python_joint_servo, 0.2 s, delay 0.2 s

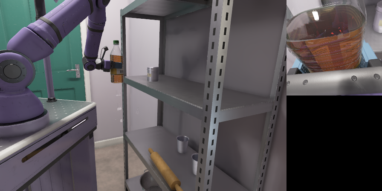R joints -56 45 44 121 41 -87 143, 350 574 1126, 69 72 -10, 72 -69 1, 74. Camera 795 -520 1206, -23 94 -24, 97 24 1
arm.servo_j([-0.981, 0.778, 0.770, 2.113, 0.717, -1.518, 2.491])
arm.gripper.move(0.074)

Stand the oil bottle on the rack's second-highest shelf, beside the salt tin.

arm.servo_j([-0.929, 0.723, 0.775, 1.949, 0.851, -1.442, 2.360])
arm.gripper.move(0.069)
